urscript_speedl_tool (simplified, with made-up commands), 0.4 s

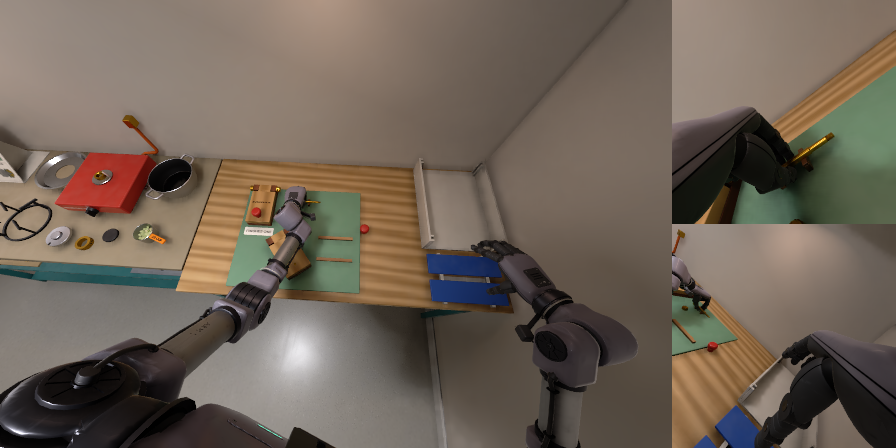R 385 572 147, -7 94 33, -21 -34 92, 96, tips 15 -12 123, 26 105 124, 5 106 125, -16 106 122, -40 102 103. L -141 827 511, 1 95 31, -6 31 -95, 7, tips 15 -33 125, 21 -55 126, 5 -55 126, -11 -40 66, -27 -37 60. Base. Camera 1720, 0 90 43, 100 0 0

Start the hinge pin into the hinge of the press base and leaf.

right: speedl(in_tool([0.000, 0.000, 0.000, 0.00, 0.00, 0.00]), a=5)
right: rq_move(0)
right: set_thumb([0.000, 0.000, 0.000])
right: set_index([0.000, 0.000, 0.000])
right: set_middle([0.000, 0.000, 0.000])
right: set_ring([0.000, 0.000, 0.000])
right: set_little([0.000, 0.000, 0.000])
left: speedl(in_tool([0.000, 0.000, 0.000, 0.00, 0.00, 0.00]), a=5)
left: rq_move(255)
left: set_thumb([0.002, -0.025, -0.008])
left: set_index([-0.003, 0.015, -0.006])
left: set_middle([0.000, 0.016, -0.006])
left: set_ring([0.000, 0.000, -0.011])
left: set_little([0.000, 0.000, -0.007])
set_base([0.000, 0.000, 0.000])
